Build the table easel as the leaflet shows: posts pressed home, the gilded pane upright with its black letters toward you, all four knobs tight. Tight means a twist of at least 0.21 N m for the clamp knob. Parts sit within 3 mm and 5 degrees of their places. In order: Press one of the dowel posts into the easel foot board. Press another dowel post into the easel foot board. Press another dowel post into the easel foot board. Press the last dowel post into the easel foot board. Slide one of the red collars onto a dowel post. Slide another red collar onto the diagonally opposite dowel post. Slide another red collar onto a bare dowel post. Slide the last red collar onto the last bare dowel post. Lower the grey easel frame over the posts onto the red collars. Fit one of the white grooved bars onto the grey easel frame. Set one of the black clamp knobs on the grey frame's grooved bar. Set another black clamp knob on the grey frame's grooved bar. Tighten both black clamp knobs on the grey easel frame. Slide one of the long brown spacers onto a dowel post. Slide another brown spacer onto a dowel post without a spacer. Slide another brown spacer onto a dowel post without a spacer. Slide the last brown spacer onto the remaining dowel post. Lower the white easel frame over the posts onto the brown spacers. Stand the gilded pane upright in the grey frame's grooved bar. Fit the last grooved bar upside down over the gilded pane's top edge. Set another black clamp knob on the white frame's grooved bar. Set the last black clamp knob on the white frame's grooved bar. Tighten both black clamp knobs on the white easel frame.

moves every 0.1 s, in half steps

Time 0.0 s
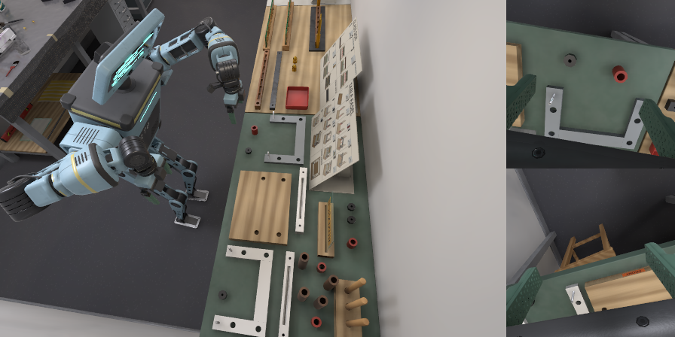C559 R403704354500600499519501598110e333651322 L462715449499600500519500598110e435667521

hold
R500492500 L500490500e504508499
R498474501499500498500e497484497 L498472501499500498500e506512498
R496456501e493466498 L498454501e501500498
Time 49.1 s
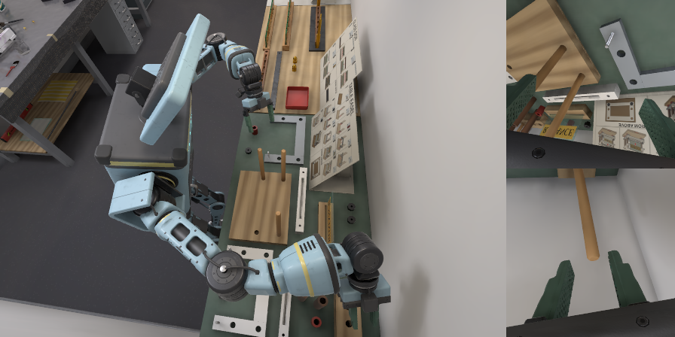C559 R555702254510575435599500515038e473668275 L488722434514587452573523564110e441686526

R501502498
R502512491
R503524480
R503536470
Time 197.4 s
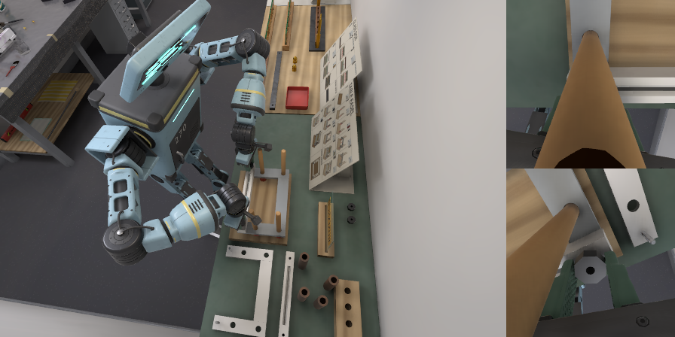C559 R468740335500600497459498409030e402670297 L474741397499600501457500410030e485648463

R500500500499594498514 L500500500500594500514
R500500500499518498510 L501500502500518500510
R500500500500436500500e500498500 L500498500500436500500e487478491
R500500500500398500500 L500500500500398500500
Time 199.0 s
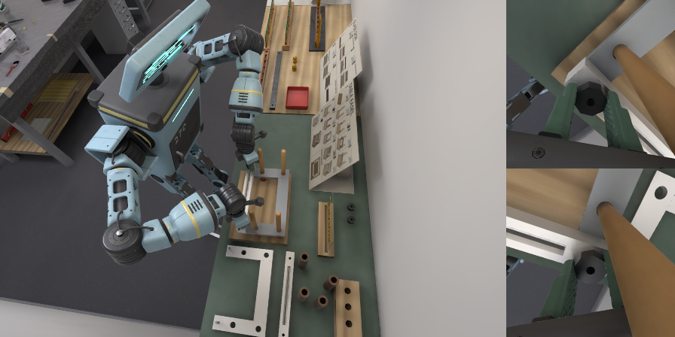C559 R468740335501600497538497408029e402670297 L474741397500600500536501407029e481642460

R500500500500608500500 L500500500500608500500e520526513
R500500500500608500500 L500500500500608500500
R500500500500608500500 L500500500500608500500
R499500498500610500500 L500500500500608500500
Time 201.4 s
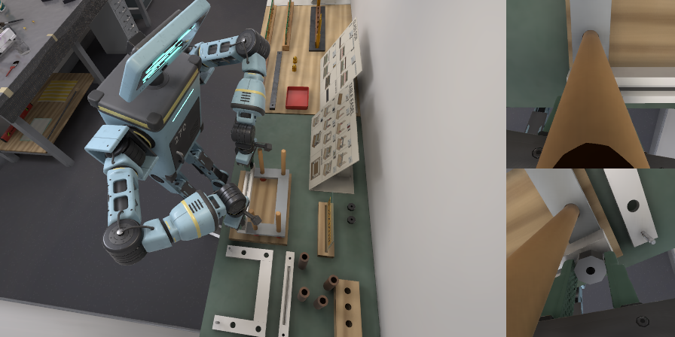C559 R468740335500600497459498409030e402670297 L474741397499600501457500410030e486649464

R500500500500594500515 L500500500500594500514
R500500500500518500510 L498500501500518500510
R500500500500436500500 L500500500500436500500e487478491
R500500500500398500500 L500500500500398500500
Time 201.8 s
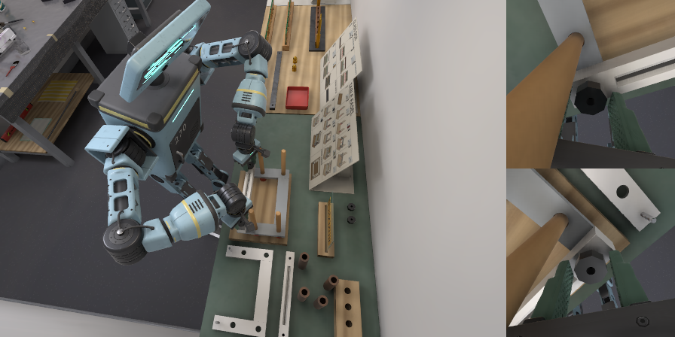C559 R468740335500600497445498416040e402670297 L474741397499600501444500417040e486650464

R500500500500392500500e498498499 L500498500500392500500
R500502500500392500500 L498500501500392500500
R500500500500392500500 L500500500500392500500
R500498500500392500500e498500499 L500500500500392500500
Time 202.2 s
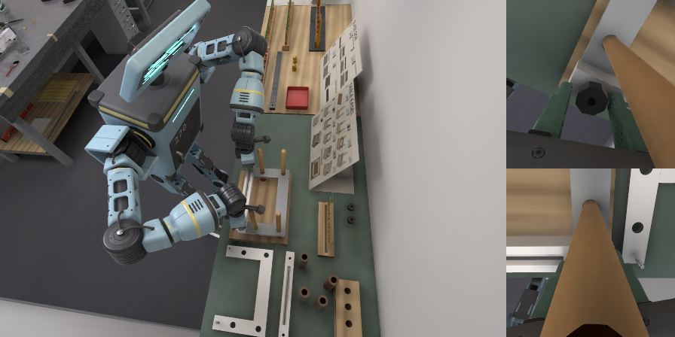C559 R468740335500600497524497403040e402670297 L474741397500600501522501403040e482644461

R500500500500398500460 L500500500500398500460
R500500500500436500500 L500500500500438500500
L500498500500478500500
hold
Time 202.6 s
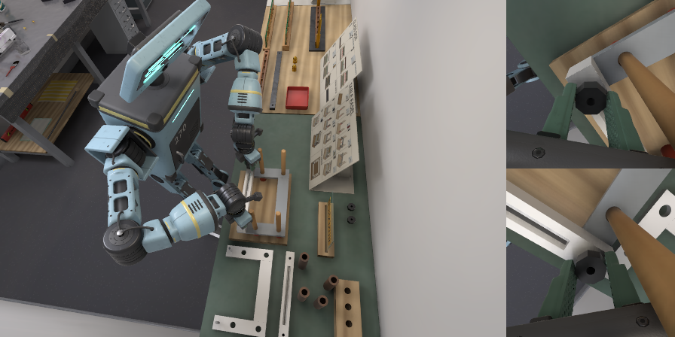C559 R468740335501600497567498425031e402670297 L474741397500600500566501425031e479640459

hold
R499500498500500500500
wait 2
R499500498500546500500 L500500500500546500500
R499500498500592500500e501494502 L500500500500592500500
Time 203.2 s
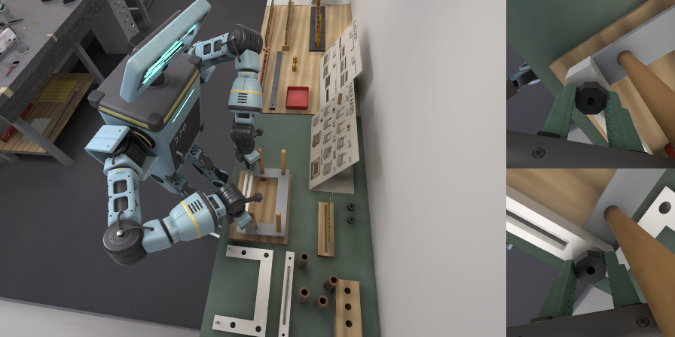C559 R468740335501600498556498417031e402671297 L474741397500600501555501416031e480641460

R500500500500608500500 L501500502500608500500
R500500500500608500500 L501500502500608500500
R500500500500608500500 L500500500500608500500
R499500498500608500500e500494500 L500498500500608500500e516524510
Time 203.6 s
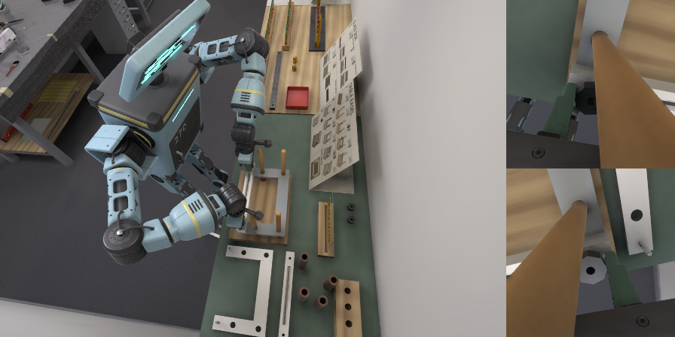C559 R468740335500600497478497403031e402670297 L474741397500600500476500403031e485648463

R500500500500608500500 L500498500500608500500
R500500500500594500515 L500500500500594500515
R500500500500518500509 L500500500500518500509
R500500500500436500500e500498500 L500498500500436500500
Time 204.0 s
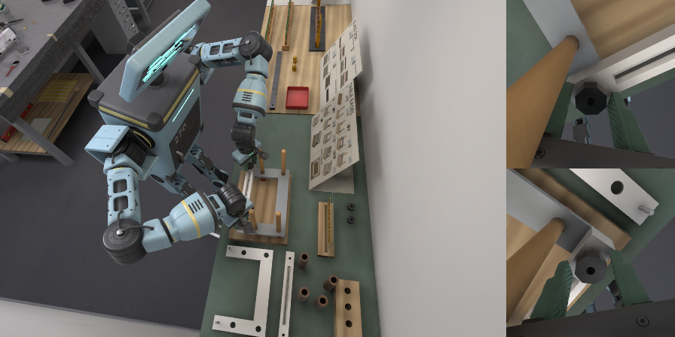C559 R468740335500600497431498427040e402670297 L474741397499600501430500428044e487651465

R500500500500398500500 L498500501500398500500
R500500500500392500500 L498500501500390500500e479468485
R500500500500392500500 L500500500500392500500
R500500500500392500500e498500499 L502500499500392500500
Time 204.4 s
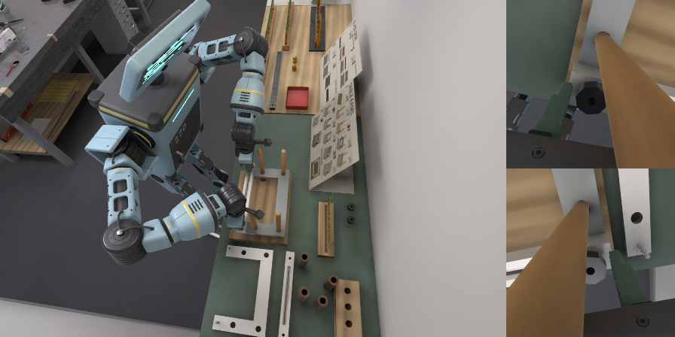C559 R468740335500600497503497400040e402670297 L474741397500600500502500400040e483645462

R500500500500392500500 L500500500500392500500
R500498500500398500460 L499498498500400500460
R500500500500436500500e500498500 L500500500500438500500
L500500500500478500500
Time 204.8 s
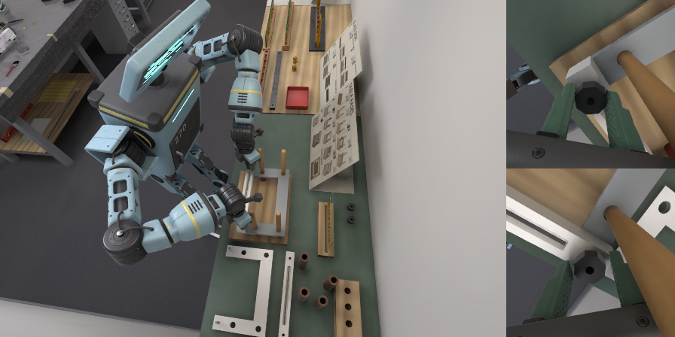C559 R468740335500600497566498424040e402670297 L474741397500600500564500423031e479640459

hold
hold
hold
hold
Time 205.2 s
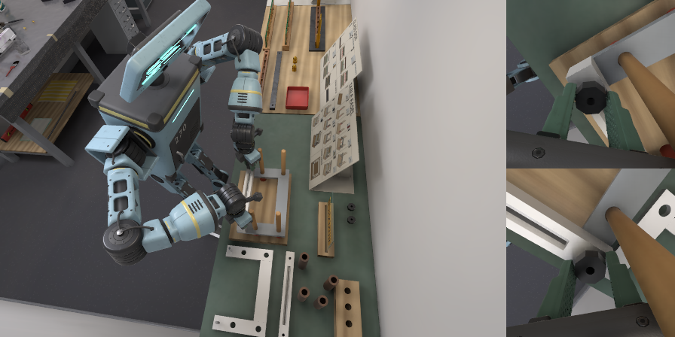C559 R468740335500600498566498425031e402670297 L474741397500600500565501424031e479640459

hold
R500500500500508500500 L501500502500508500500
R500500500500546500500 L501500502500546500500
R500500500500586500500 L501500502500586500500
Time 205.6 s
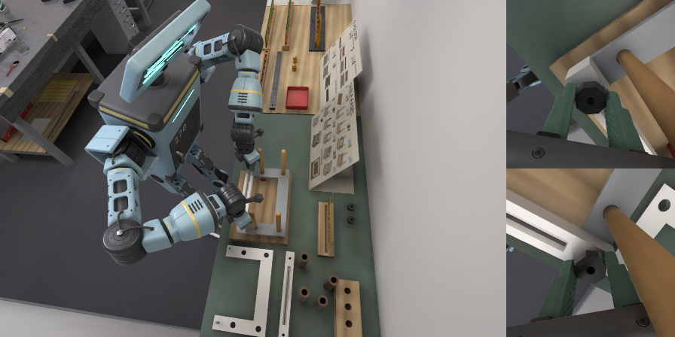C559 R468740335500600498554498416031e402670297 L474741397500600500553500415031e480641460

R500500500500604500500e498494501 L500500500500604500500
R499500498500608500500 L500500500500608500500
R499500498500608500500 L500500500500608500500
R500500500500608500500 L500500500500608500500
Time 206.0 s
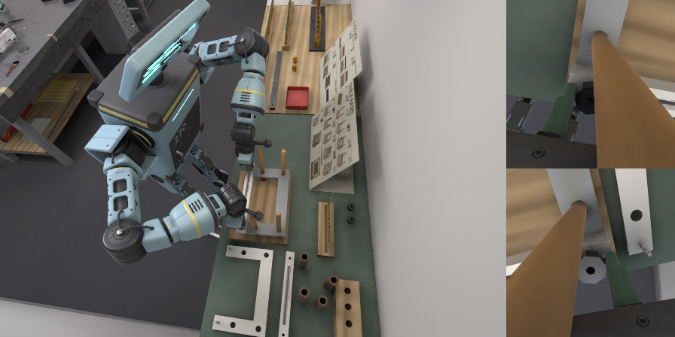C559 R468740335500600497478498403031e402670297 L474741397500600500476500403031e485648463

R500500500500608500500e500496500 L501500502500608500500
R500500500500594500514 L500500500500592500515
R500500500500518500509 L500500500502516499509e499500498
R500500500500440500500 L500500500500442500500
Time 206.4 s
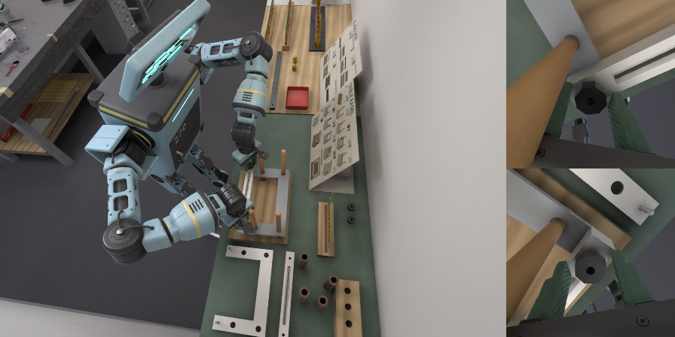C559 R468740335500600497431498428040e402670297 L474741397500600501431500428040e487652465

R498500501500428500500 L498500501500430500500
R498500501500450500500 L500500500500448500500
R500500500500462500500e500494500 L500500500500460500500
R502500499500464500500 L500500500500464500500e491488492
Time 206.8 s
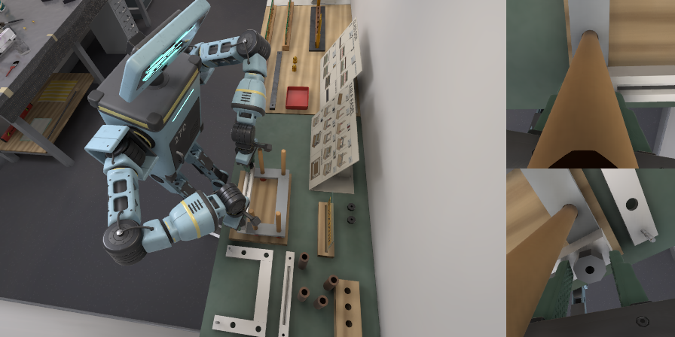C559 R468740335500600497465498406040e402670297 L474741397500600501464500407040e486649464

R500500500500464500500 L500500500500466500500
R500498500500460500500 L499498498500460500500
R500500500500434500500 L500500500500434500500
R502500499500406500500 L500500500500408500500
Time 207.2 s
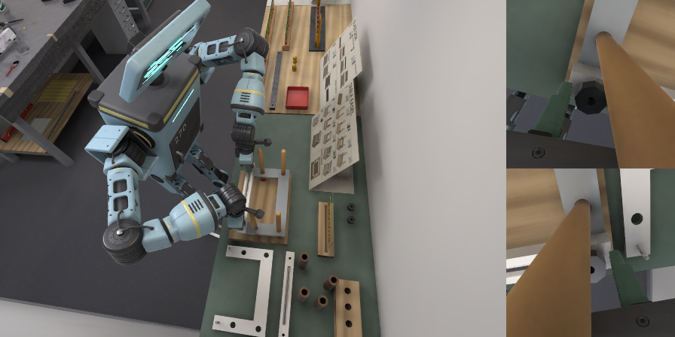C559 R468740335500600497496497400040e402670297 L474741397499600501495501400040e484646462

R500500500500394500500e500502500 L500500500500396500500
R498500501500400500460 L500500500500400500460
R498500501500438500500 L500498500500436500500
R500502500500478500500
